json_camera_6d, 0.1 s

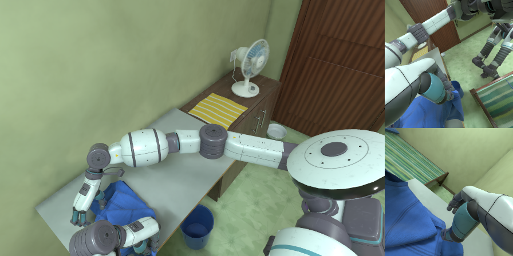R -390 344 911, -2 76 65, -49 55 -67, 59, tips 21 18 153, 30 98 155, 6 98 154. L -136 393 757, 7 76 64, -63 54 -57, 0, tips 20 -45 154, 30 -62 155, 7 -60 155. Camera 970, 0 -73 -69
{"right": {"position": [-0.390, 0.344, 0.911], "rotation": [0.870, 0.332, -0.365, -0.493, 0.554, -0.670], "gripper": 0.059, "thumb": [0.021, 0.018, 0.153], "index": [0.030, 0.098, 0.155], "middle": [0.006, 0.098, 0.154]}, "left": {"position": [-0.136, 0.393, 0.757], "rotation": [0.776, 0.360, -0.518, -0.626, 0.535, -0.567], "gripper": 0.000, "thumb": [0.020, -0.045, 0.154], "index": [0.030, -0.062, 0.155], "middle": [0.007, -0.060, 0.155]}}

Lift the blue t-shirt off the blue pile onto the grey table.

{"right": {"position": [-0.386, 0.359, 0.905], "rotation": [0.885, 0.310, -0.348, -0.466, 0.574, -0.673], "gripper": 0.059, "thumb": [0.021, 0.018, 0.153], "index": [0.030, 0.098, 0.155], "middle": [0.006, 0.098, 0.154]}, "left": {"position": [-0.136, 0.393, 0.757], "rotation": [0.776, 0.360, -0.518, -0.626, 0.536, -0.567], "gripper": 0.001, "thumb": [0.025, -0.080, 0.139], "index": [0.028, -0.039, 0.145], "middle": [0.007, -0.050, 0.149]}}
